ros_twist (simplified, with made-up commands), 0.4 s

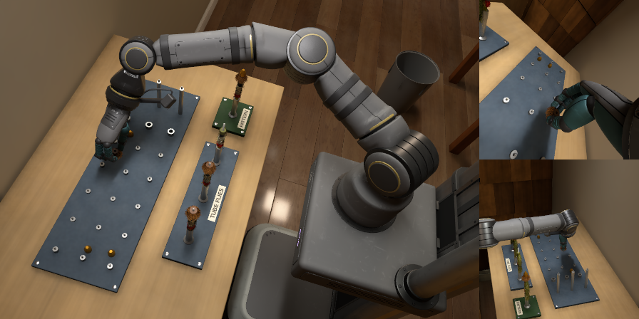R 600 71 66, 0 0 -100, 29 96 0, 14, tips 13 24 104, 20 51 105, 5 51 105. Base. Camera 345 479 802, 0 -55 -84, -95 -25 16

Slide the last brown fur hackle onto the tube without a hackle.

twist: {linear: {x: -0.129, y: -0.060, z: 0.119}, angular: {x: -0.01, y: 0.00, z: -0.64}}
gripper: {position: 0.000}
thumb: {thumb_x: 0.000, thumb_y: 0.006, thumb_z: -0.002}
index: {index_x: -0.001, index_y: -0.003, index_z: 0.001}
middle: {middle_x: 0.000, middle_y: -0.003, middle_z: -0.002}
cmd_vel: {linear: {x: 0.000, y: 0.000}, angular: {z: 0.000}}
